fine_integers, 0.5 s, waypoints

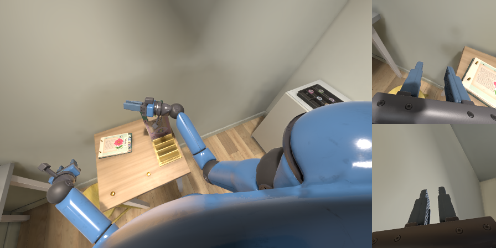R 587 72 1143, 38 91 17, -85 28 45, 20. L 499 442 938, 76 31 -56, 35 -94 -5, 42. Base. Camera 97 -25 1620, 52 -20 -83, -36 -93 0
58664,7207,114342,-5327,14531,13416,1961,49906,44199,93844,-25717,-4275,-13404,4168,0,0,0

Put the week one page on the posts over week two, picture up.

58266,-5163,107049,-11096,18022,10932,1961,49898,44189,93855,-25712,-4277,-13399,4168,13,-10,-1
